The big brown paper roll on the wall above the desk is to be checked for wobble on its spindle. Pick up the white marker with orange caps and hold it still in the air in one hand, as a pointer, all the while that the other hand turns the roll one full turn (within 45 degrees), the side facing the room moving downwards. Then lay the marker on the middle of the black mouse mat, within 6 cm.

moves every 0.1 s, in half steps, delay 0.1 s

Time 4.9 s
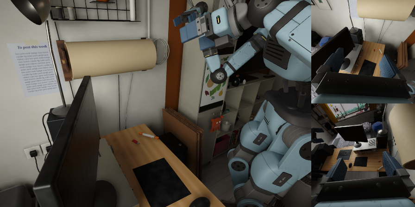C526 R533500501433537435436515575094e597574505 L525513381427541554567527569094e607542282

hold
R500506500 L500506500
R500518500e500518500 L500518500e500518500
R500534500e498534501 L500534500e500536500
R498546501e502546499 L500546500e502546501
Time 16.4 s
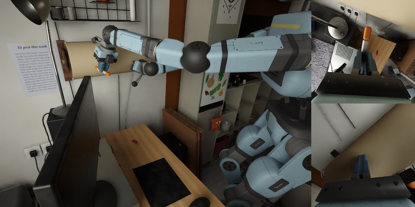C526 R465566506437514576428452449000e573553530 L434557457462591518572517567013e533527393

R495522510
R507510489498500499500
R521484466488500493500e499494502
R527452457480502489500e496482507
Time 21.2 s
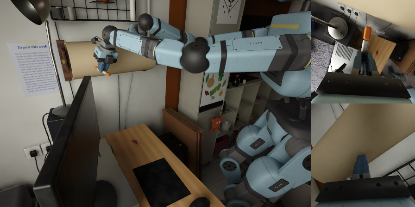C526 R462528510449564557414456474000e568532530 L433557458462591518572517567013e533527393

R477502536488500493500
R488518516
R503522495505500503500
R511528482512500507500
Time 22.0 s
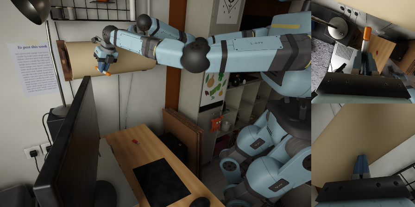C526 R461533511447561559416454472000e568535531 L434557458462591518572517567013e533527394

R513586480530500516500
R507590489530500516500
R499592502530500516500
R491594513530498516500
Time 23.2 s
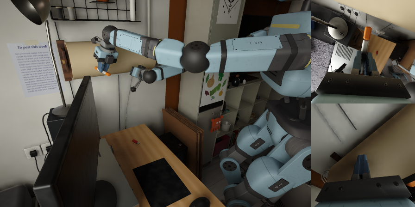C526 R463571509437508577429453447000e574555529 L434557458462591518572517567013e533527394

R500502500
R507510489 L502504499
R517520472 L509512489500498500500e499526477
R525524459 L517524474502496499500
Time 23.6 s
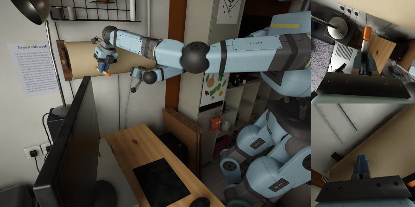C526 R464573507437508577429453447000e574556528 L434557457462591518572517567013e533528393

R526522455 L528538460503492497500
R524518455 L539550449503490497500
R521510465 L548560446503490497500
R516502476 L556566442503490495500
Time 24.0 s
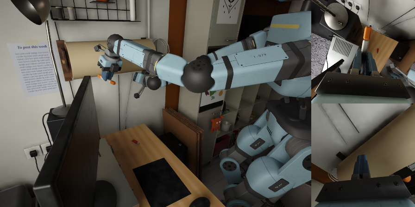C526 R469577498437508577430453447000e576560525 L441567448462591518568515572013e533539379

R507500489 L560568442503490495500
L561570444503488495500
R500502500 L561572444503488495500
L561572446503490497500
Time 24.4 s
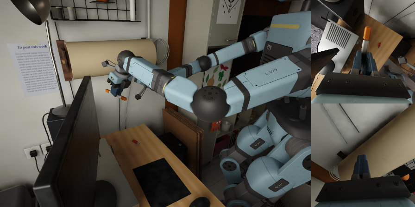C526 R471577496437508577430453447000e576561524 L454582435463591516562511578013e539553358

L562572448503490497500e542552431
L562572448503488495500
L560574451503488495500
L560576451503488497500
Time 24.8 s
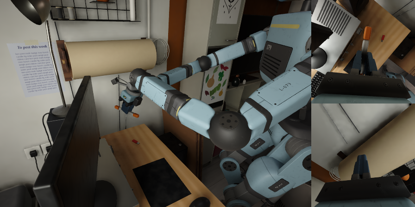C526 R471577495437508577429453447000e576561524 L468598424464592515555508583013e548564342

L561576453503488497500
L559576453503488495500
L558578456503490495500
L556580458503490497500
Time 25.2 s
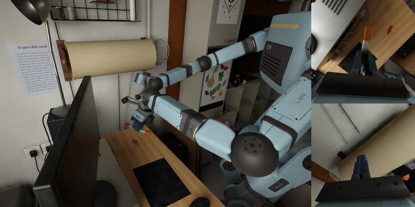C526 R471577496437508577429453447000e576561524 L481615413465593514547504588013e558572329

L554584459503488497500
L553584459505488494500
L551586462503488495500
L548588467503490497500
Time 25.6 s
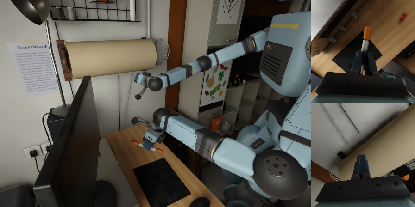C526 R471577496437508577429453447000e576561524 L493633404467593514539500592013e569577320

L545592468503490497500
L539594470501492498500
L530590476500496500500
L525582484
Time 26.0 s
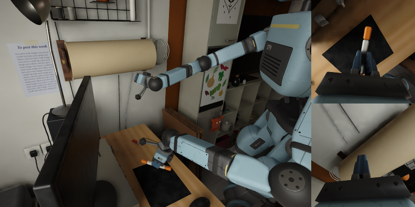C526 R471577496437508577429453447000e576561524 L503654397467594513533498594013e579583317

L516568489
L510554493
L505540496
L504530499
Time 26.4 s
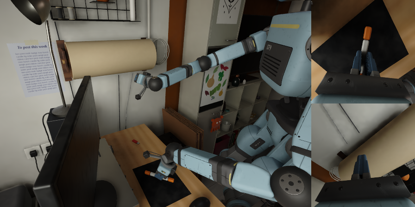C526 R471577496437508577429453447000e576561524 L506668395467594513533498594013e583588319

L502520499
L500512500
hold
hold
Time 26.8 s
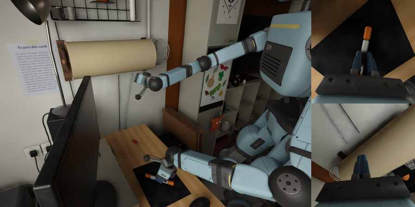C526 R471577496437508577429453447000e576561524 L506672395467594513533498594013e583589320

L500500500
hold
R500500500500500500530 L500500500500500500527
hold
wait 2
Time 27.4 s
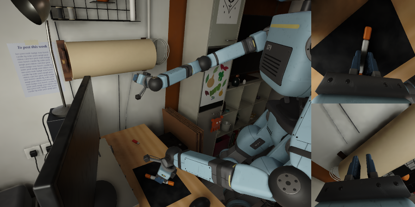C526 R471577496437508577429453447029e576561524 L506672395467594513533498594027e583589320

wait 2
L500498500
L500488500
L500474500
L502456499
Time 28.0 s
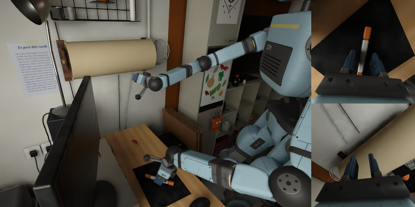C526 R471578496437508577429453447030e576561524 L506671395467593513533498594040e583589320

L504440499
L505428496
L509424495
L510430497
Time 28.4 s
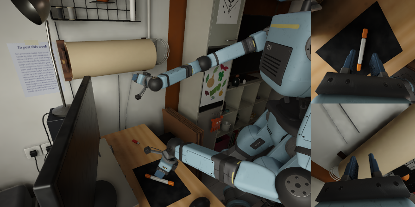C526 R471577496437508577429453447030e576561524 L507658394467593513533499594040e583585315

L510438497
L508454498
L503468497
L502484499
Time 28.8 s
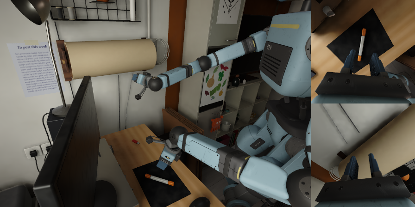C526 R471577496437508577429453447030e576561524 L509645394467593513533499594040e583580309

hold
hold
hold
hold
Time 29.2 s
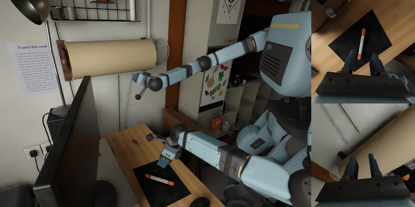C526 R471577496437508577429453447030e576561524 L509643394467593513533498594040e583579309

hold
hold
hold
hold
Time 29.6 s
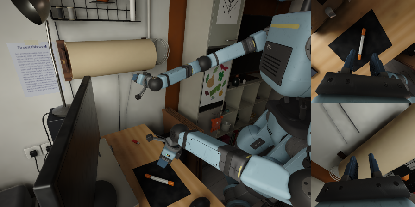C526 R471577496437508577429453447030e576561524 L509643394467594513533498594040e583579309

hold
hold
hold
hold
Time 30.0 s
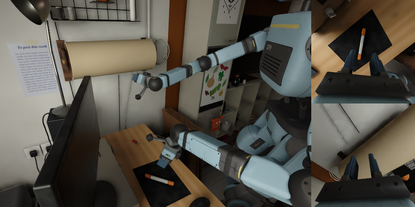C526 R471577496437508577429453447030e576561524 L509643394467594513533498594040e583579309

done
